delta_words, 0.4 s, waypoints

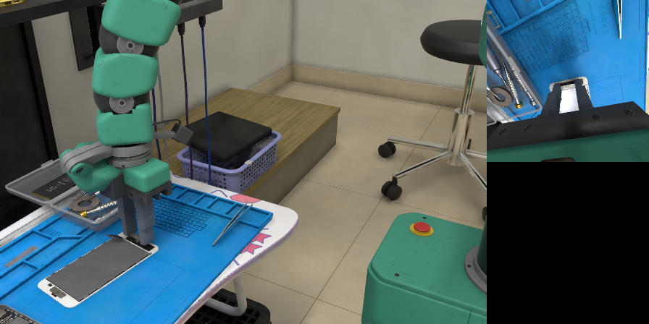R -161 441 629, -1 100 0, 78 1 -63, 27. Camera 879, -1 46 89, 100 1 0

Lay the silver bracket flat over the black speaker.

R down 3 close 2
